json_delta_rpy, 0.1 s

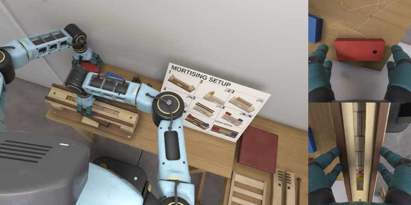R 354 150 935, 0 1 -100, -100 -1 0, 69, tips 19 -42 131, 19 43 131, -19 43 131, -19 -43 131. L 567 285 852, 0 0 -100, -29 96 0, 112, tips 19 67 131, 19 -66 131, -19 -66 131, -19 66 131. Base. Camera 124 -131 1757, 37 4 -93, 30 -95 8

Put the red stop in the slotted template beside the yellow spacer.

{"right": {"position": {"x": -0.4, "y": 0.0, "z": -1.8}, "grip": 0.49}}
